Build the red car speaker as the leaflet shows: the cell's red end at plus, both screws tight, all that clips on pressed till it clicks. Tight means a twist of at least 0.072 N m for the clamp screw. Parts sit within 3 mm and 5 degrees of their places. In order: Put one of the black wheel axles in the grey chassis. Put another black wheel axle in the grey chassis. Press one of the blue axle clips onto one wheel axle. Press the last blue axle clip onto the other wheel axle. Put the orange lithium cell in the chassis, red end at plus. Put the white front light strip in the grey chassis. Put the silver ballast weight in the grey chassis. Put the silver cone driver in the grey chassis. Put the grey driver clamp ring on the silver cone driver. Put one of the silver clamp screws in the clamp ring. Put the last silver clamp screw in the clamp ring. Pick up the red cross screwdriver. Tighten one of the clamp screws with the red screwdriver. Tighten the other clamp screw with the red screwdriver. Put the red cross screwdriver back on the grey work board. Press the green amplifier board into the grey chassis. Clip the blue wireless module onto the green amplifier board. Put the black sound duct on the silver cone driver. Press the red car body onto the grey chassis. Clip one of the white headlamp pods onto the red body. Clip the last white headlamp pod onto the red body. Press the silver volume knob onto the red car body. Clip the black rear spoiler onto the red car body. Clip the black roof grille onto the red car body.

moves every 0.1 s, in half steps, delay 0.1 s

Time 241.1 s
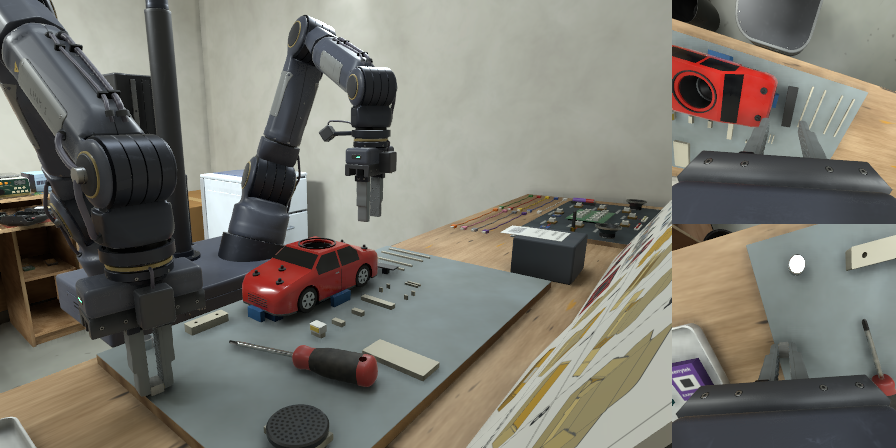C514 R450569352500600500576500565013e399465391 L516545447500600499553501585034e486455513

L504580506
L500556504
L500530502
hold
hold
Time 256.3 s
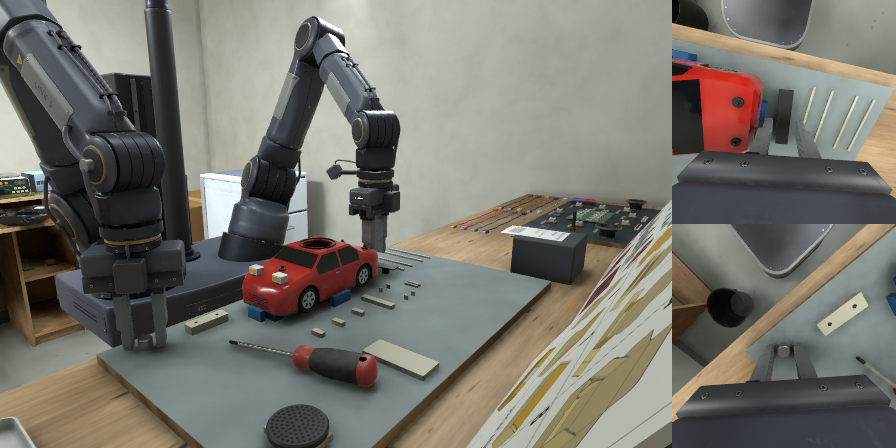C514 R438569375500600500597500524028e388457405 L518562448500600499557500582032e490457506

hold
hold
hold
hold
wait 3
R498476500
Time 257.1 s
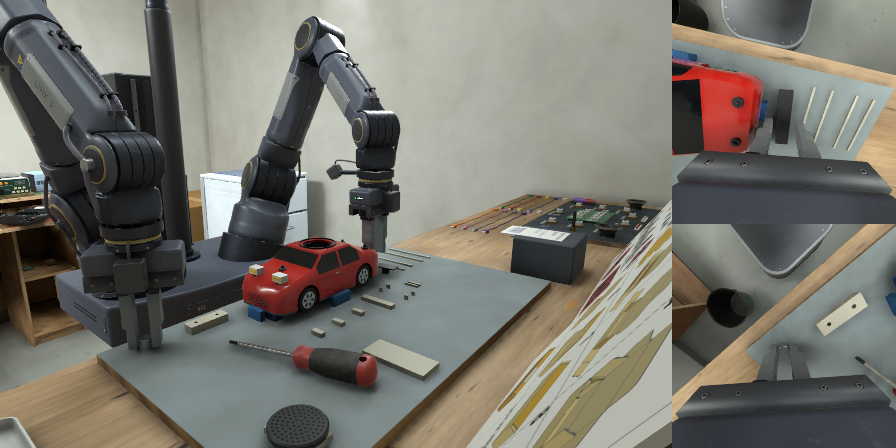C514 R438569375500600500597500524017e388457404 L518562448500600499557500582032e490457506

R498448500
R496420500
R496406502
R504406508
R515414515500504500500
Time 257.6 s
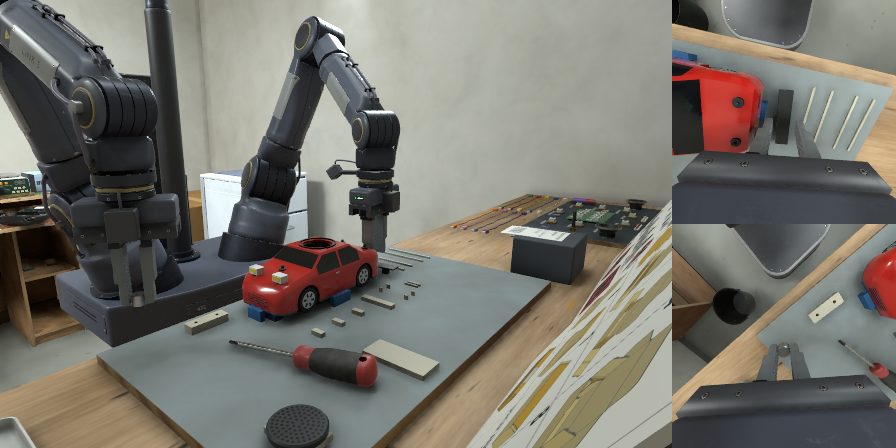C514 R437551375500600499597500524017e380456411 L518562448500600499557500582032e490457506

R540438532500514500500
R564464549500526500500
R583486560502532500500
R591496568502534500500
R594500576500536500500
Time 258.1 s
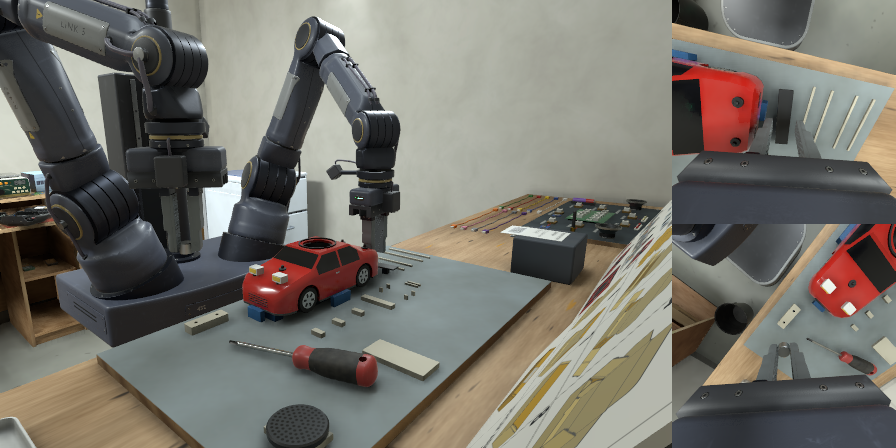C514 R453540386500600500600500505017e382455411 L518562448500600500557500582032e490457506

R590502576500536500500
R583504570500536498500
R571508559500534498500
R548524542500520498500
R531540527500508498500
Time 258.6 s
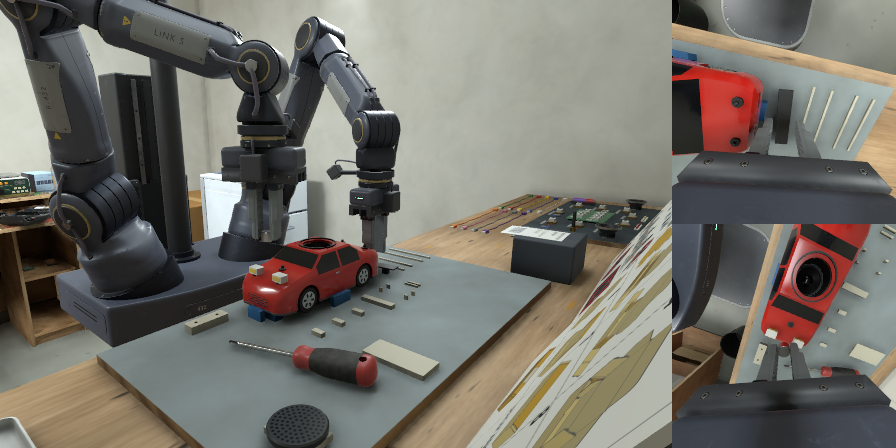C514 R475542403499600500596501473017e401456409 L518562448500600499557500582032e490457506

R515542511
R504534504
R498518500
R498506500
R498502502
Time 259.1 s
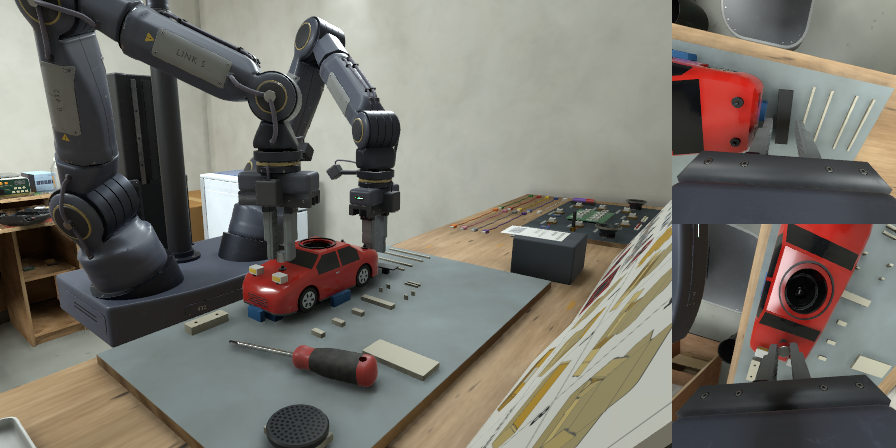C514 R479550406500600500596500472017e408457408 L518562449500600499557500582032e490457506

hold
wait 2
R496500502
R496504502496500502500
R498506502
R498508502
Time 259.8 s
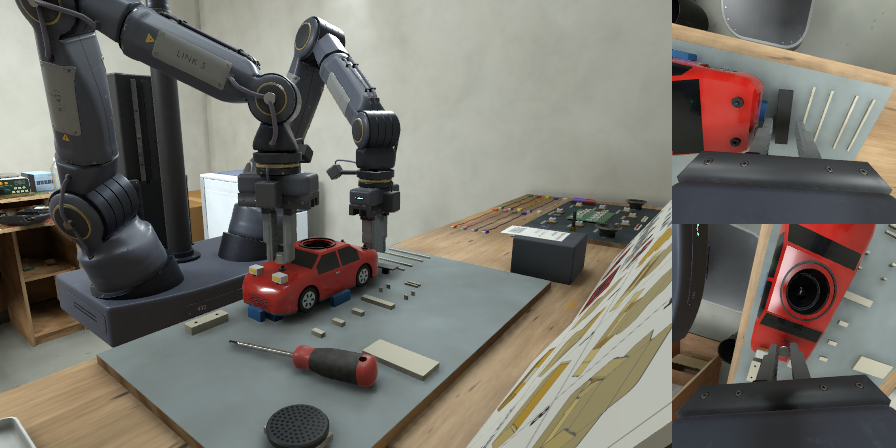C514 R478551406499600499596500472017e408457408 L518562448500600499557500582032e490457506

R498508500498500500500
R498508500
R498508500
hold
hold
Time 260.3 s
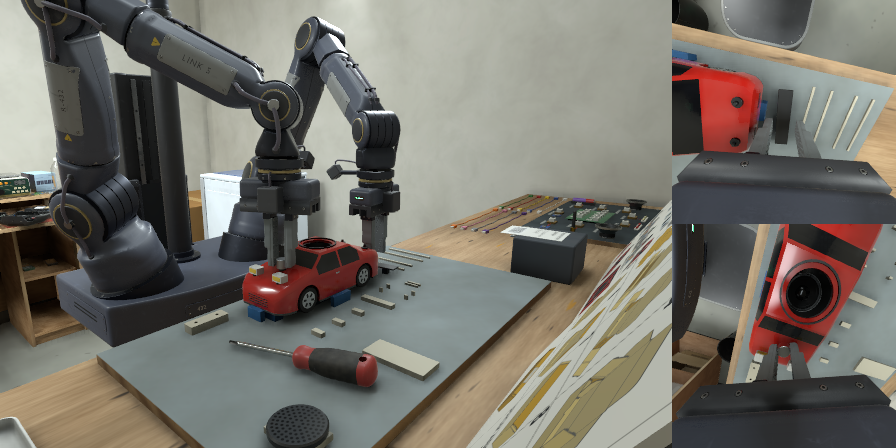C514 R478553406499600497596500472017e410458408 L518562449500600499557500582032e490457506

R496502500
R496504500
hold
R496506500
hold
hold
R496504500
R496502500500500500515
R496502500500500500506
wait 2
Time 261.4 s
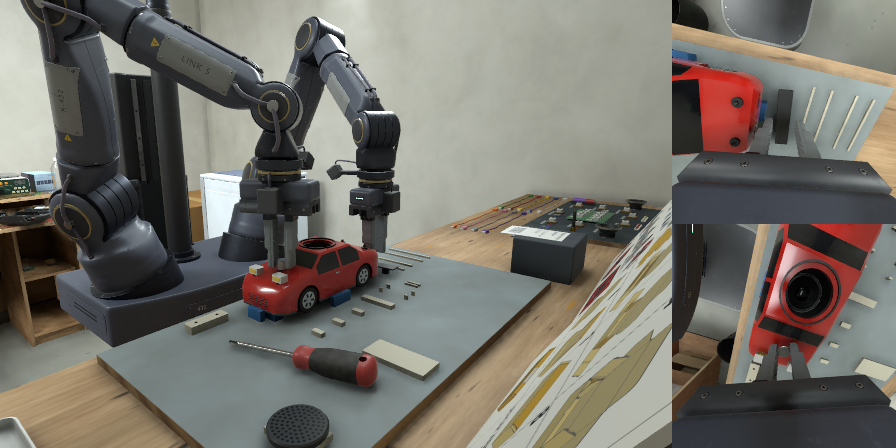C514 R479553406500600498596500472017e410458408 L518562449500600499557500582032e490457506

hold
hold
R500494500 L498502500
R500472500 L498516500
R500450494 L498528498
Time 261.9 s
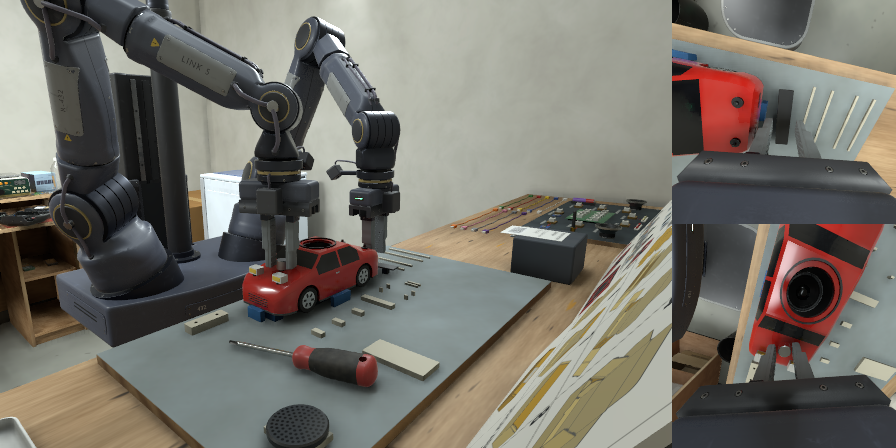C514 R478553406499600498596500472023e410458408 L518563448500600499557500582032e490457506

R503442474500496500500 L498528500
R509448446500492500540 L496522500
R516468413500480500540
R519488387502468500540 L498502500500500500468
R518500377502466502540
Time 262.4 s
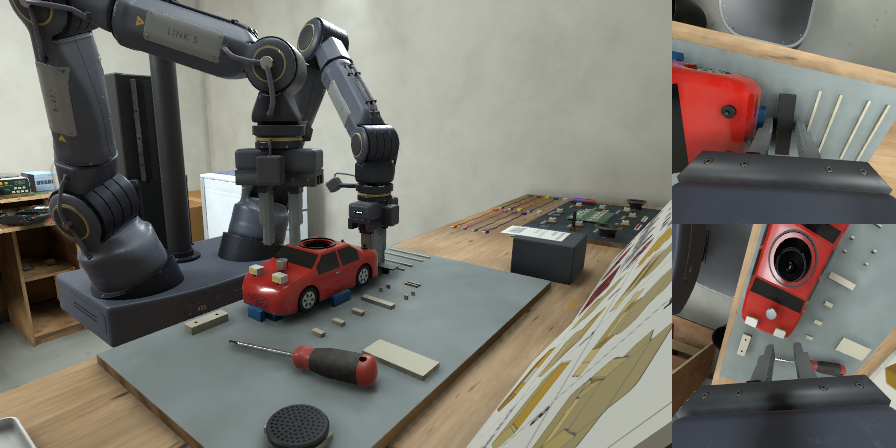C514 R481541391500600498598500483034e407458407 L517568448500600500557500582032e492459502

R520500375500468500527
R524500373500468500500
R526502369500468500500
R524504375500468500500
R520504377500468498500
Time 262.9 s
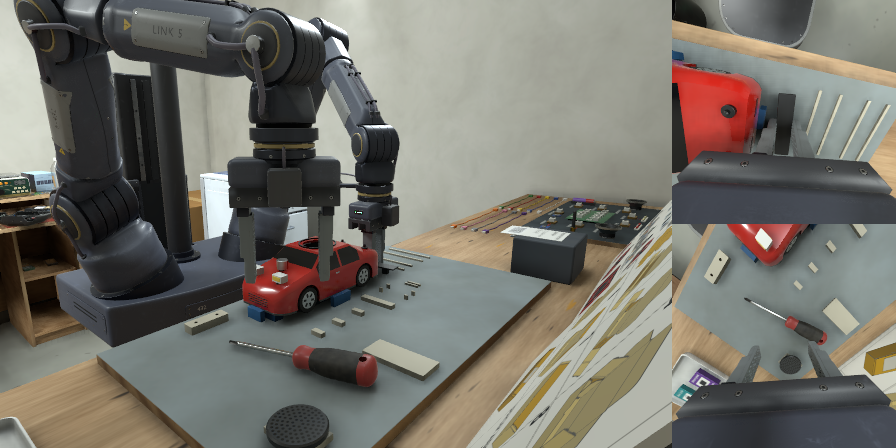C514 R487542357499600499599501513068e417467394 L517568448500600500557500582021e492459502

R515514395500472498500
R512530415500476498500
R510558448
R505580478498496500500
R502578496
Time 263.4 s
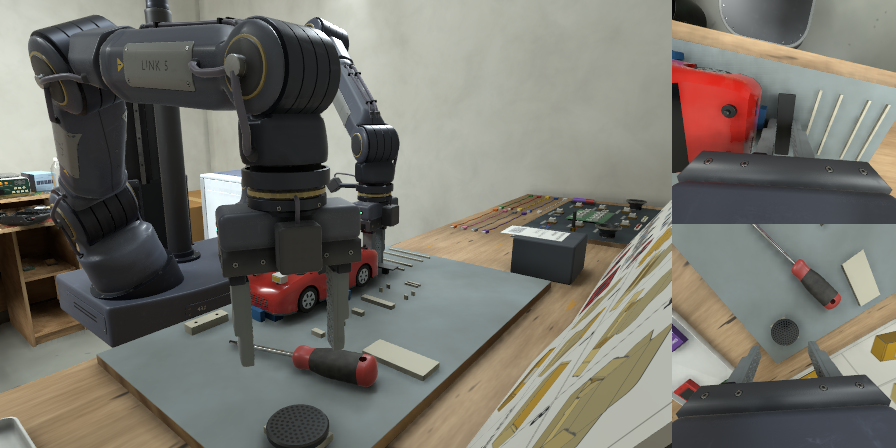C514 R490551334500600501595500532068e427483381 L517568448500600500557500582021e492459503

R500558502
R500528504
hold
hold
hold
hold
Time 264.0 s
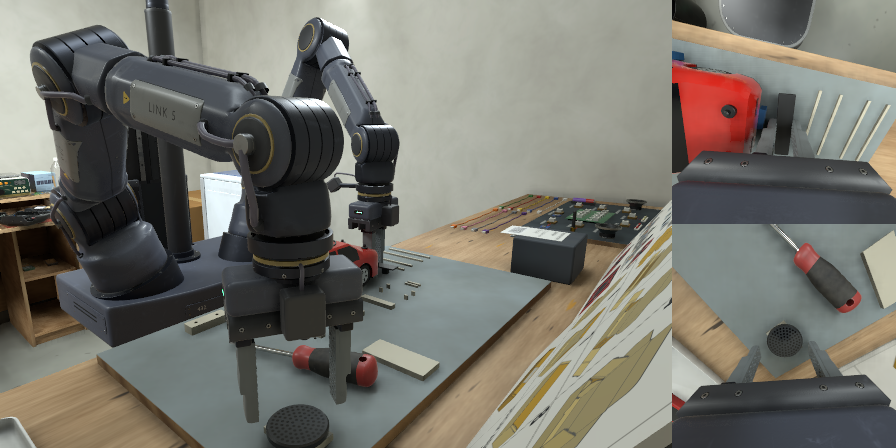C514 R490562334500600500595500532068e429486379 L517568448500600500557500582021e492458503

L500476502
L500448502
R498498502 L498416504
L498400504
L494404498500502500500
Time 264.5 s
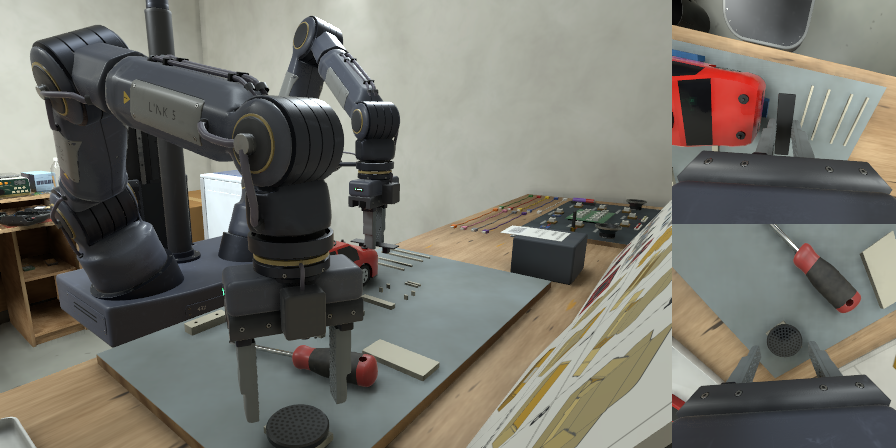C514 R490562334500600500595500532068e429486379 L517555448500600499557500582021e489457508

L488424491502504500500
L471454475502510500500
L458482462500514500500
L456512462500514500500
L462532468500510502500
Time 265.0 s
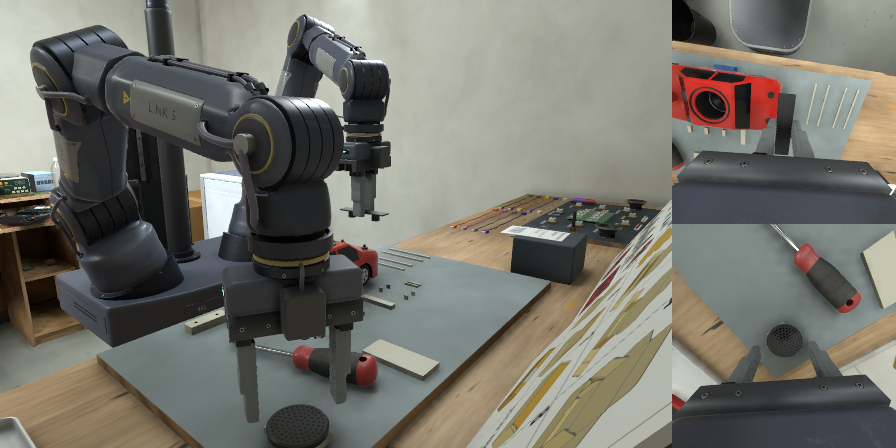C514 R490562334500600500595500532068e429486379 L511542442501600500563500578021e485455512

L479542483498506502500
L494540494498502500500
L500522502
hold
L498500502
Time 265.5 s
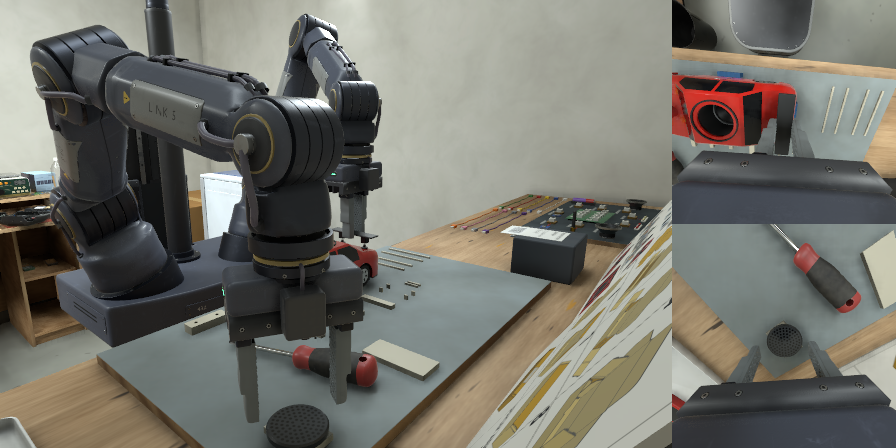C514 R490562334500600500595500532068e429486379 L507550439500600500566500575021e486456506

L498500500
hold
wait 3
L498502502
L498504502
L498506500
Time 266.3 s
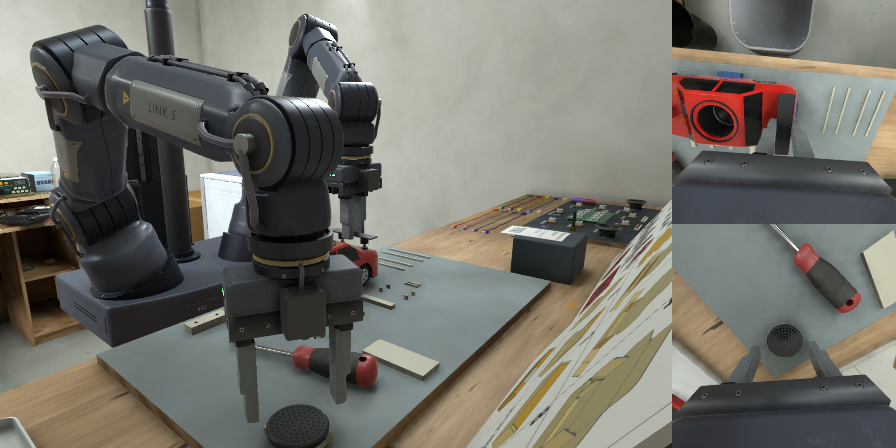C514 R490562334500600500595500532068e429486379 L507551439500600500566500575021e486456506

L500508500
L500508502
L498508502
hold
L498502500
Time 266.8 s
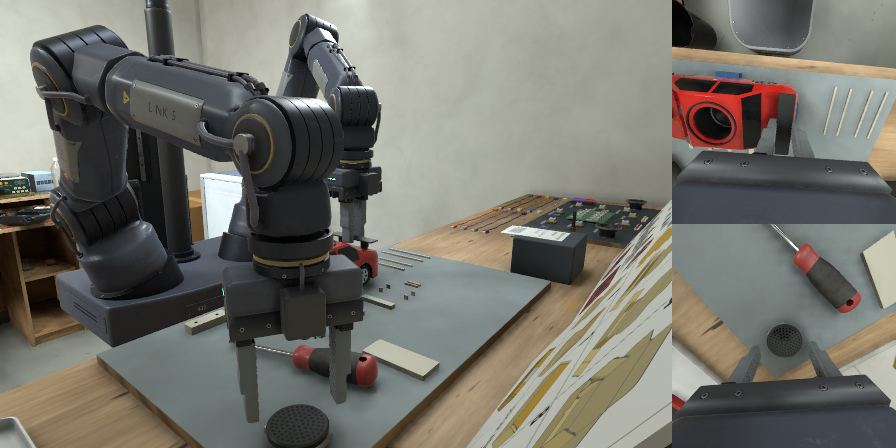C514 R490562334500600500595500532068e429486379 L507552439500600499566500575021e487456505

L498504500
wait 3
L498504502500500498515
L498504502500500498506
hold
hold
R498500502 L500494500
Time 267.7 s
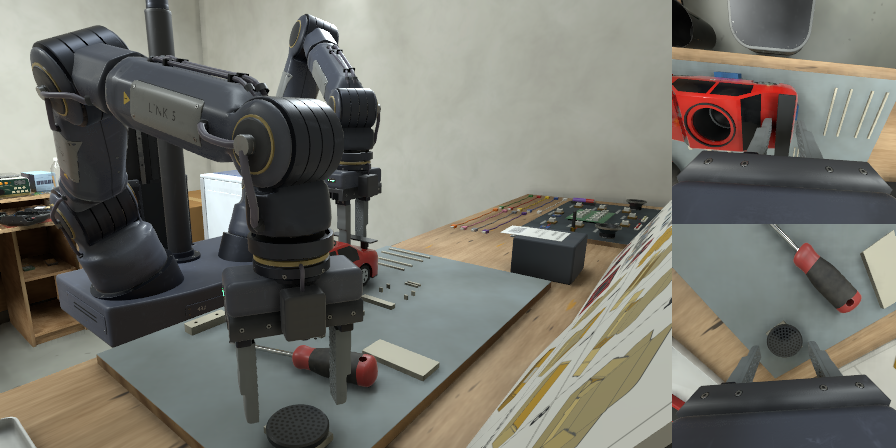C514 R490562334500600500595500532068e429486379 L507553439500600500566500575036e487456505

R498512504 L500476502
R498524504 L502456508
R498524504 L509440522
R498518502 L518434539500500500540
R498510502 L537444562500500502540
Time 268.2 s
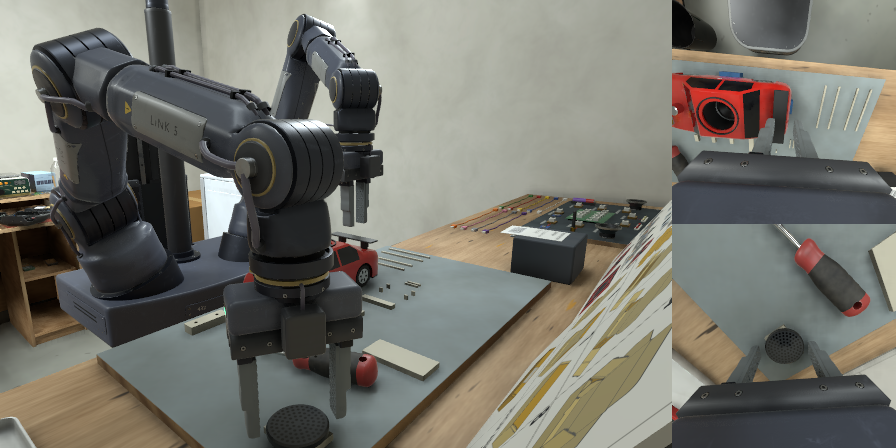C514 R490567334500600500595500532068e429487379 L509543442501600499566500575027e485455510

R498504502500500500460 L550460582500500502540
R498500502500500500460 L558464593500500500540
R498498502500500500460 L558466595502500500540
L552468586502500500540
R500498500500500500460 L546468578502500500532
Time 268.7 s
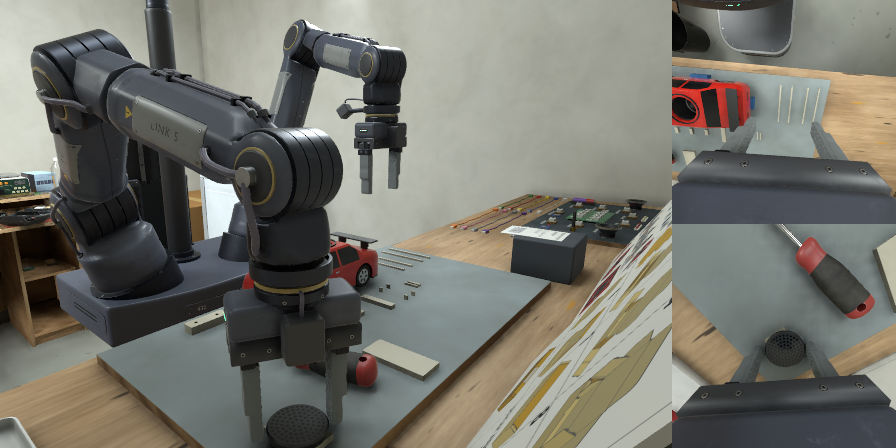C514 R490568335500600500595500532057e429487379 L523532464500600499566501575086e481455526

R498498502500500500490 L533476559
R498498502500500500490 L522484541
R498498500500500500490 L509490522
L502496508
hold
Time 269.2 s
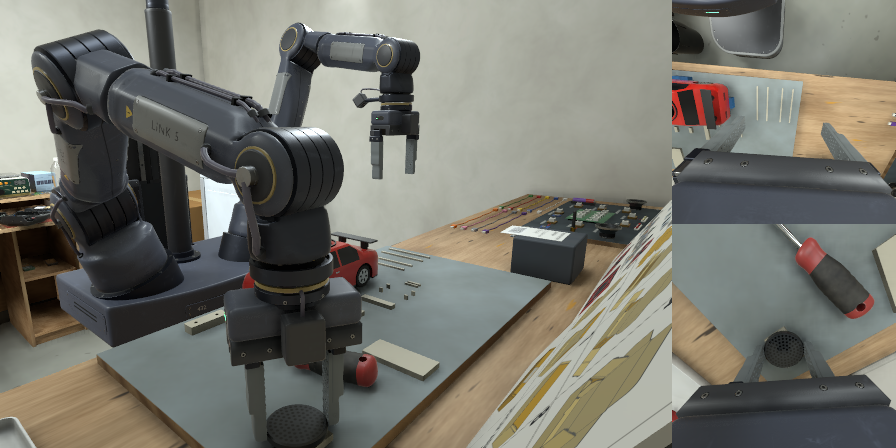C514 R490568335500600500595500532056e429487379 L530528475500600500566500575110e478455533

hold
hold
hold
R498474502
R498446502
R498414502e488482509
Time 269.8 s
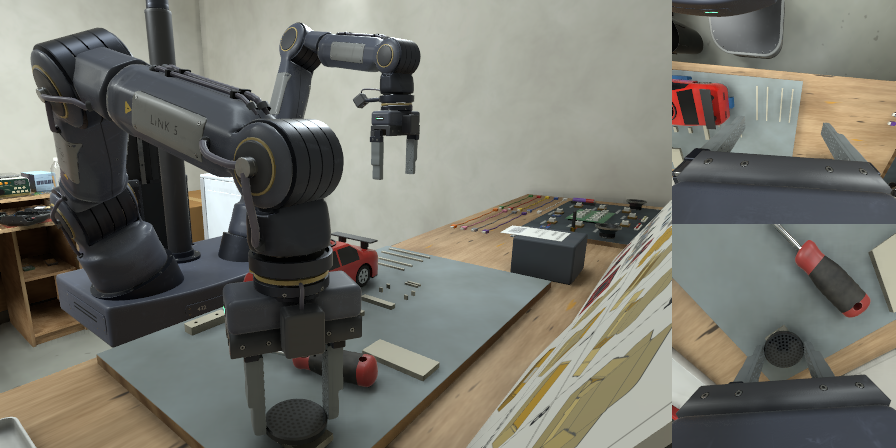C514 R490564334500600500595500532056e429487379 L530528475500600500566500575110e479455533

R498398506
R497400518
R498420542
R497450574
R497476602
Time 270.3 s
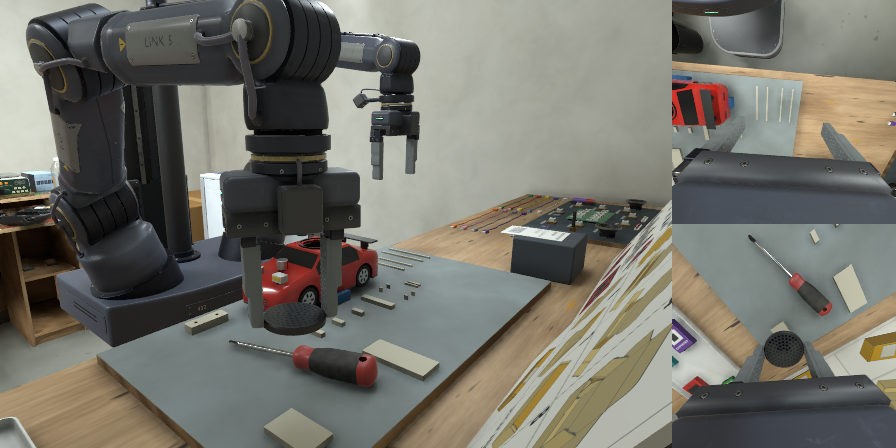C514 R490541341500600500595500532056e426479384 L530528475500600500566500575110e479455533

R499490616
R504492622
R504492624
R502494626
R498494624
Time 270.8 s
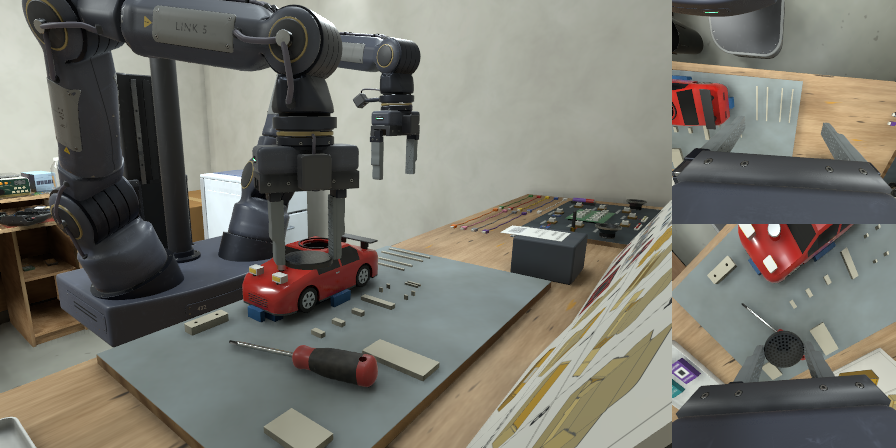C514 R491539373500600500595500532056e419466396 L530528475500600500566500575110e479455533

R496494624
R496492622
R496490622
R497492614
R497498606
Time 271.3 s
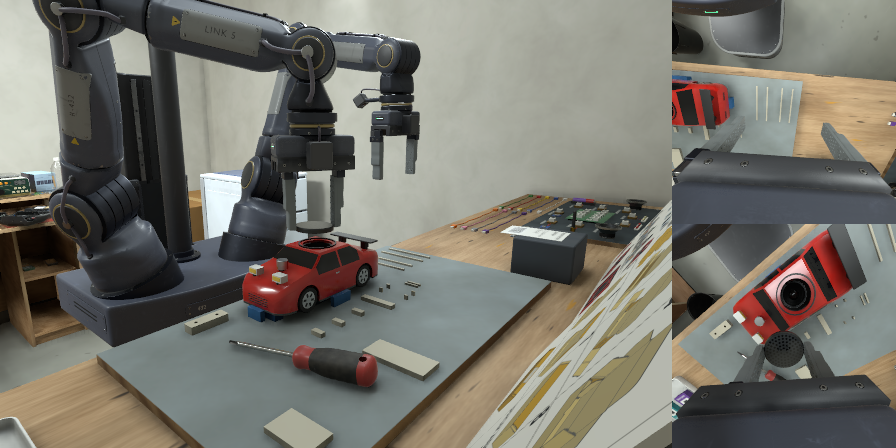C514 R491537406500600500595500532056e415460406 L530528475500600500566500575110e479455533

R496518582
R496534550
R497540524e514508495
R498538508
R498522500
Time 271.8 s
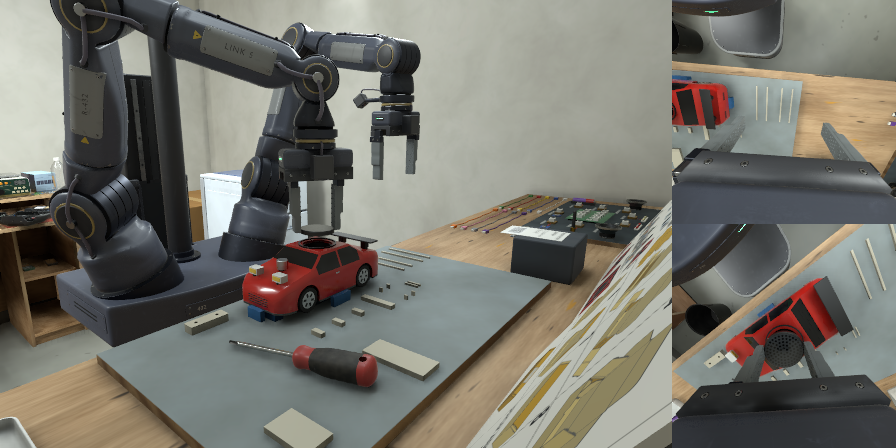C514 R491544421500600500595501532056e418459410 L530528475500600500566500575110e479455533

R498508500
hold
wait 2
R498502500
R498506500
R498510500
